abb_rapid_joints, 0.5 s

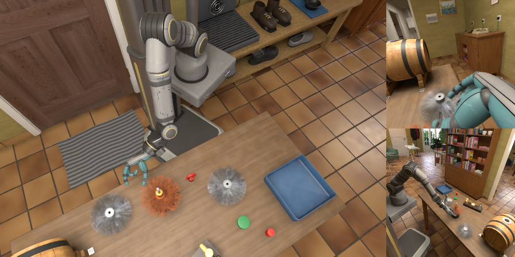R joints 83 38 19 119 42 -48 38, 209 -503 128, 48 -65 -59, -80 -59 0, 29, tips 13 11 105, 13 68 105, 5 37 62. Torso joints 528. Base. Camera 517 -577 956, -30 38 -87, 79 61 0
MoveAbsJ [83.1,38.5,18.5,118.9,42.4,-48.2,37.8], vmax, fine, tool0;
g_MoveTo 28.7;
Set_thumb [12.8,11.0,104.5];
Set_index [12.6,67.8,105.5];
Set_middle [5.3,36.8,62.1];
Set_torso [528.1];
Set_base [0.0,0.0,0.0];

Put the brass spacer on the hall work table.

MoveAbsJ [69.8,34.9,25.2,118.8,71.7,-61.4,29.5], vmax, fine, tool0;
g_MoveTo 29.0;
Set_thumb [12.6,11.1,104.5];
Set_index [12.6,68.0,105.5];
Set_middle [5.3,36.7,61.6];
Set_base [-0.1,-0.1,0.0];
